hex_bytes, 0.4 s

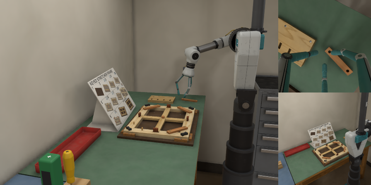R 300 512 1728, -21 98 6, 94 22 -28, 42, tips 0 -27 199, 24 14 199, -24 14 199. Base. Camera 556, -1 27 96, 100 2 0

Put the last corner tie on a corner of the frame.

88E7D9835875883A0BC26800800800800800800800800800800800800
